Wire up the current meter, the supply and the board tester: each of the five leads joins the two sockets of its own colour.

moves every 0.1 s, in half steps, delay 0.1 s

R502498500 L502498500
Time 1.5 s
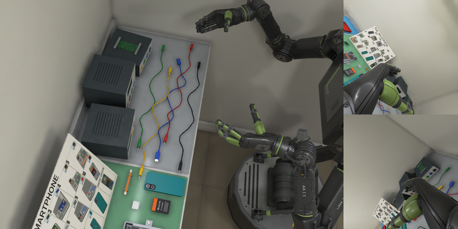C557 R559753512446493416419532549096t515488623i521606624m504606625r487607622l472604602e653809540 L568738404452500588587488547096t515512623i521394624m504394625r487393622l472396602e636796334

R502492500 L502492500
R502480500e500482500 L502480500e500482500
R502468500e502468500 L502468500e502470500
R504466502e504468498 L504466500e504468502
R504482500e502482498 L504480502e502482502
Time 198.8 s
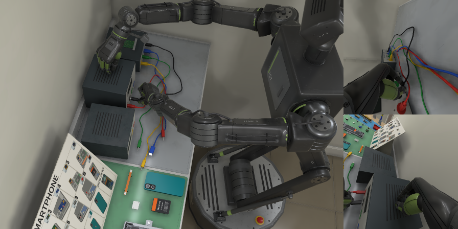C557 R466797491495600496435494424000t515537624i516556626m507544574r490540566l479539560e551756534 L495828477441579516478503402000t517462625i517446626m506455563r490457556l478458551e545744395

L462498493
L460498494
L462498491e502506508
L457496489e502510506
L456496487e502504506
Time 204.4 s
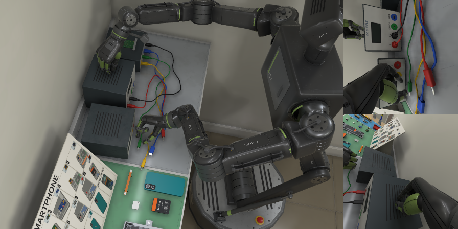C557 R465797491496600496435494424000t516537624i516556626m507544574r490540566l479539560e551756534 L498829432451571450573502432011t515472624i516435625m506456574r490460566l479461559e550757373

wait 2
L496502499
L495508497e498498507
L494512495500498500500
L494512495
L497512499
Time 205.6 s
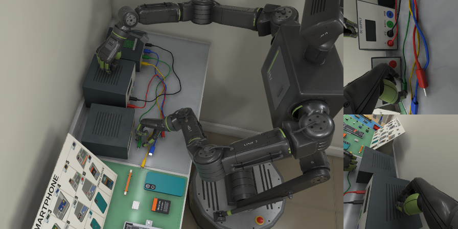C557 R465797491496600496435494424000t515537624i516556626m507544574r490540566l479539560e551756534 L497833432451571449574502432011t515472624i515435625m506456574r490460566l479461559e551760375

Rt501503500 L497512499
L497500497
hold
Lt502500500
Lt501500500
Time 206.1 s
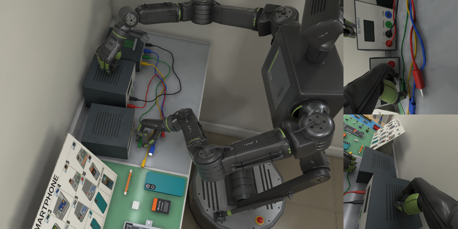C557 R465797491495600496435494424000t515537625i516556626m507544574r490540566l479539560e551756534 L497834432451571449574502432011t515472624i515434625m506456574r490460566l479461559e551760375

hold
hold
hold
L499502498t501495500i500504500
Lt500495500
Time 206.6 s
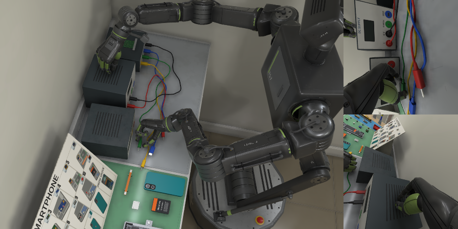C557 R465797491495600496435494424000t515537625i516556626m507544574r490540566l479539560e551756534 L497834432451571449574502432010t515471624i515435625m506456574r490460566l479461559e551760375

Lt500495500i500504500
Rt501502499 Lt500495500i500504500
Lt500495500i500504500
Lt501499500i500501500
Lt501494498i501506498m500500499r500500499
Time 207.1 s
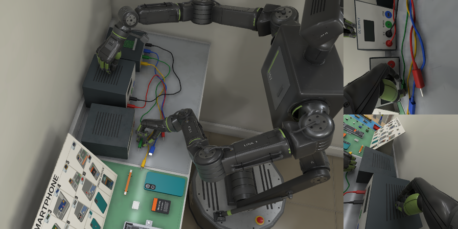C557 R465797491496600496435494424000t516537624i516556626m507544574r490540566l479539560e551756534 L497834432451571449574502432004t514467625i515439626m506456574r490460566l479461559e551760375

Rt500502500 Lt502488496i502511496m500500497r500500497l501499498
L497498499500502500500t502485495i502514495
L499482504500506500500t502489496i502509497m500500497r500500497l501499497
L500464513500512500500t501493498i501505499m500500497r500500497
L500450527500522500500m500500497r500500497l500500498
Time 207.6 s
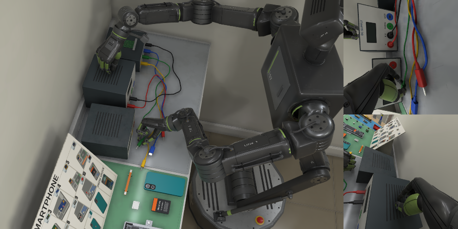C557 R465797491496600496435494424000t515537624i516556626m507544574r490540566l479539560e551756534 L498830433448571451570503429001t515465624i516441625m506456570r490460562l479460556e550758373

L504444541500530500500m500500497r500500497l500500498e489454491
Rt500503500 L505446549500532500500m500500497r500500497l500500498e489454497
L505454555502534499500e490462503
L507466561502536499500t502494498m500500497r500499498l500499498e491468511
Rt501504500 L507476563500536500500
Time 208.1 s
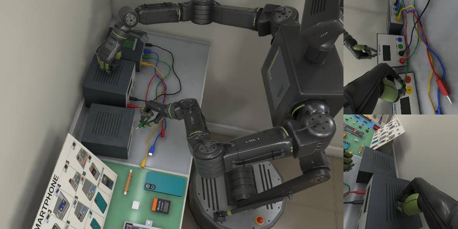C557 R465797491496600496435494424000t515537624i516556626m507544574r490540566l479539560e551756534 L499816448436570470545503411001t514465624i516441625m507456566r491460559l479460553e547747373

L506488565500534500500
L505498568502534499500t501493498i500507498m500499498r499499499l500499499
L505502570501536497500
L505506568501536497500t502492498i501507498e494490533
L504512566502536499500t502490497i501509497r500499499l500500499
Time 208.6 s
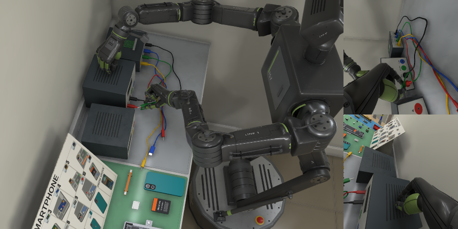C557 R465797491495600496435494424000t516537625i516556626m507544574r490540566l479539560e551756534 L502815468430571492514502401002t514465624i516442625m507455563r490458557l478458552e546744382

L505522563500534500500t503488496i502510496
L501528556500532500500t502490497i501508497r500499499
Rt501503499 L497534549502530499500t502488497i501509497r500499499
Rt500502499 L486534536502522499500t503487496i502511496m500500499
L478532524502516499500t503485495i502513495
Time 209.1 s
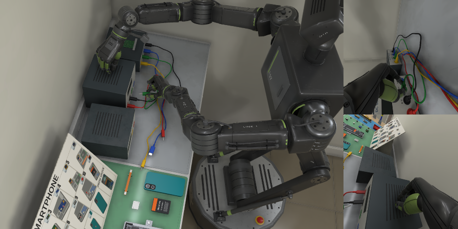C557 R465797491496600496435494424000t516538624i516556626m507544574r490540566l479539560e551756534 L502823484430570512486502401001t514464624i516442625m507455563r490457556l478459551e546749392

L476524512t503487496i502512496
L480516504500504500500t502489496i501510497
L488508502t502493498i501505499
L493504498
Li501506498m500500501
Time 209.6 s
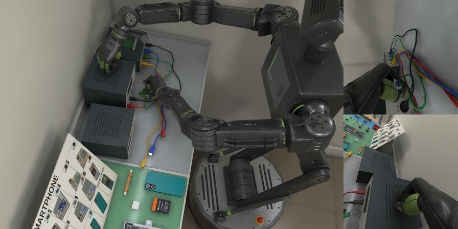C557 R465797491496600496435494424000t516537624i516556626m507544574r490540566l479539560e551756534 L498827486431570515481502402001t515464624i516441625m507455562r490457556l478459551e547752395

hold
hold
L495500497501506502500
L493500498501514502500
Rt500502500 L491500497501516502500
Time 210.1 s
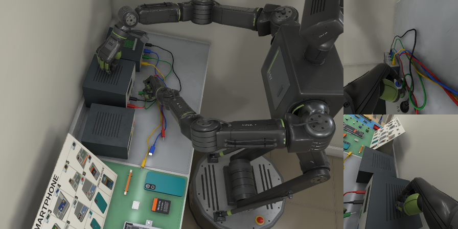C557 R465797491496600496435494424000t516537624i516556626m507544574r490540566l479539560e551756534 L498826486431570518476502403001t515465624i516441625m507455563r490457556l478459551e547752395

L491500499501516504500
L491502499503518503500
Rt500503500 L491502499503516501500
L489500497501510502500
L488500502
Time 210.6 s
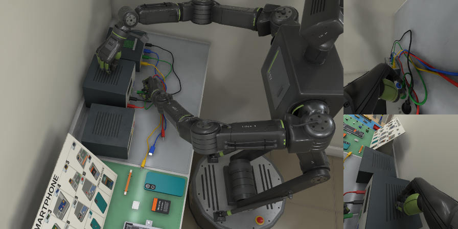C557 R465797491496600496435494424000t515537624i516556626m507544574r490540566l479539560e551756534 L496826486432568529463502407001t515465624i516441625m507455563r490457556l478459551e547753394

L488500502
L485500500
L487500500
hold
hold
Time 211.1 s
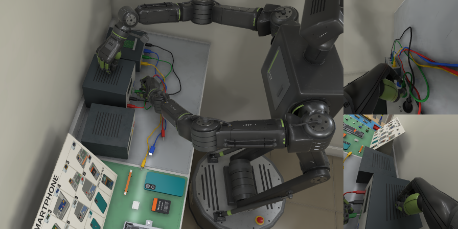C557 R465797491496600496435494424000t515537625i516556626m507544574r490540566l479539560e551756534 L494826487432568529463502407001t515465624i516441625m507455563r490457556l478459551e547753396

hold
L497502497501500502500
L495502497501500504500
L491502499501500504500
L489500497
L487502498i501507498
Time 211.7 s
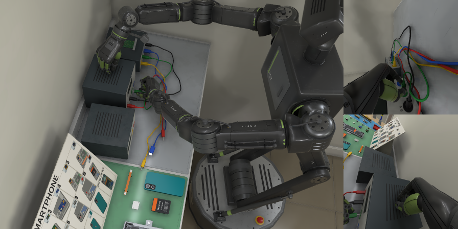C557 R465797491495600496435494424000t515537625i516556626m507544574r490540566l479539560e551756534 L493826487430566529463502407001t516464624i516441625m507455563r490457556l478459551e547755395

L485502499t500491497i501509497
Lt500490497i502511496
L491502499t500488496i502513495
Lt500487496i502515495m500500499
Lt500485495i502516494
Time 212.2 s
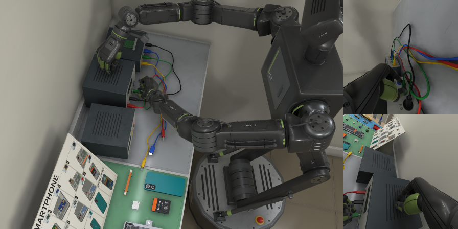C557 R465797491495600496435494424000t515537625i516556626m507544574r490540566l479539560e551756534 L492826487430566529463502407000t516464624i516442625m507455563r490457556l478459551e548755396

hold
Lt500487496i503514495
L496500499t499489496i502512495
Rt501502500 L499502498t499492497i501509497
L500502500t500497499i500504499
Lt501501500i500499500
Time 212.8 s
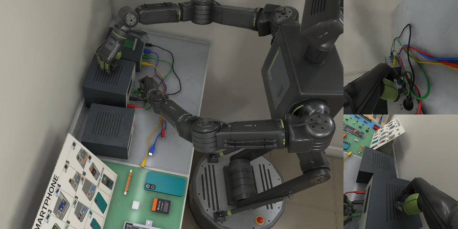C557 R465797491495600496435494424000t515537625i516556626m507544574r490540566l479539560e551756534 L492826487430566529463501407001t516464624i516441625m507455562r490457556l478459551e548755396

Lt501502500i500497500
hold
Rt500502499 Lt500501500
Li499500500
L505502496499500496500i500501500
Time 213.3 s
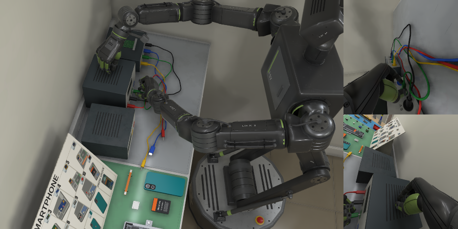C557 R465797491496600496435494424000t516537624i516556626m507544574r490540566l479539560e551756534 L492826487430566529463501407005t516466624i516438625m507455562r490457556l478459551e548755396

L515502493498500494500
L520504491
L520506491501500497500t500502500i500499500m500501505r500502503l500500503
L511506494t499502500m500501504r500503504l500501503
Lm500501508r500501505l501502506
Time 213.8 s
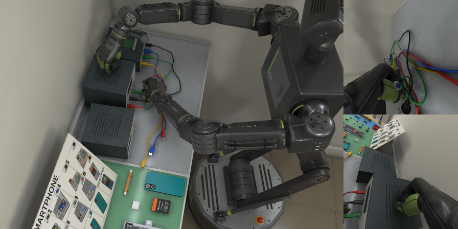C557 R465797491496600496435494424000t516537624i516556626m507544574r490540566l479539560e551756534 L497827486432568529463502407005t516467624i516439625m507456565r490458557l478459552e547754393

Rt500503500 Lt499501500m500500503r500501503l500501504
Lt499496500i500504500m499500507r500500506l501501505
Rt500504500
Lt500496500
Lt500496500i500504500m500500502
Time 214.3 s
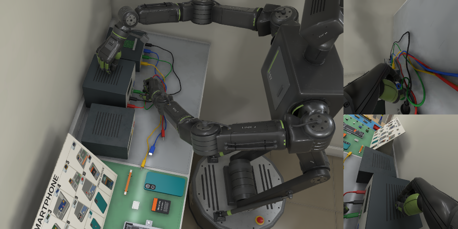C557 R465797491496600496435494424000t515537624i516556626m507544574r490540566l479539560e551756534 L497827486432568529463502407002t515465624i516441625m506456573r490460565l479461559e547754393

Rt501504500 Lt500496500i500504500
hold
Lt500496500i501505500
Lt500497499i500503499
Lt500495498i501506498m500500497r500500498l500500498
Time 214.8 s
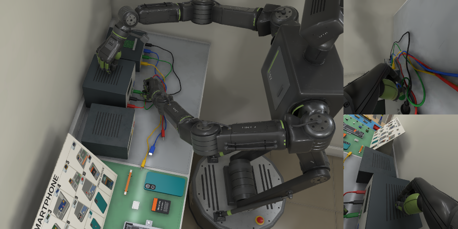C557 R465797491496600496435494424000t515538625i516556626m507544574r490540566l479539560e551756534 L498827486432568529463502407000t515462625i516444626m506456574r490460566l479461559e547754393

Lt500494498i501506498r500500497
Lm500500497l500500497
Lm500500497r500500497
Lm500500497r500499498l500499498
hold
hold
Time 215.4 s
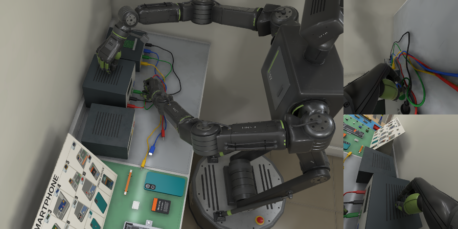C557 R465797491496600496435494424000t516538625i516556626m507544574r490540566l479539560e551756534 L497827486432568529463502407000t515462624i516445626m506456569r490459561l478460555e547754393

Rt501503499 L495500497
L491500499t500494498i501507498m500500499r500500499l501500499
L482500497m500500498
Rt501502499 L472498496t500493498r500500498
L467498494t500493498i501508497l500500499
L465498494t499492498i501510497m500499498r500499498l500499498
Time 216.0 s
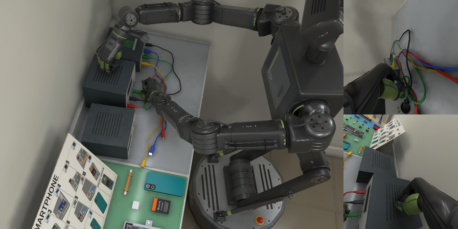C557 R465797491495600496435494424000t515538624i516556626m507544574r490540566l479539560e551756534 L495827486433568530462503408000t518460624i516444626m506456567r490459560l479460554e547754395

L460496492i502511496m500499498r500499498
Rt501501500 L457496491m500500497r500499498l500499498
L459496490t497494498m500500497r499499498
R498542494 Ll500500498
Rt502500501
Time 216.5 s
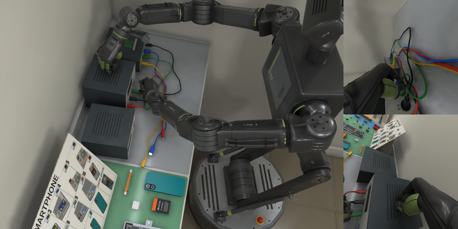C557 R466797491495600496435494424000t514538623i516556626m507544574r490540566l479539560e551756534 L493827486434569531461503408000t521457623i517442627m506455563r490457557l478458552e547754397

R497544497
Rt502500501
hold
L468498491
L472498492
Rt501500501 L477498493
L481498493
